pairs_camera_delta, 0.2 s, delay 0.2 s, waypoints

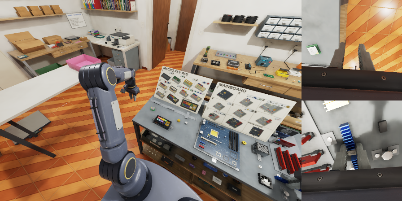R 733 436 526, 0 70 72, -68 52 -51, 17. L -139 -15 795, 0 70 72, -86 -37 36, 25. Base. Camera 694, 0 -70 -72

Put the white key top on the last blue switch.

R: position x=-6 y=-51 z=-49 rotation rx=+0.1 ry=+0.1 rz=-0.1 grip=-17 | L: position x=+0 y=+0 z=+0 rotation rx=-0.3 ry=+0.3 rz=+0.1 | base forward=+0 left=+0 turn_left=+0.0
